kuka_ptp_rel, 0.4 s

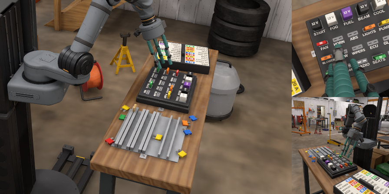R joints 18 -77 28 93 -48 62 44, 542 255 110, 44 -7 -89, 22 -96 19, 44. Torso joints 732. Base. Camera 499 -1274 927, -1 83 -55, 99 8 11

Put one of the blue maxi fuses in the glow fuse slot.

PTP_REL {A1 7.55, A2 10.07, A3 -0.93, A4 -0.67, A5 12.53, A6 -0.77, A7 -12.66}
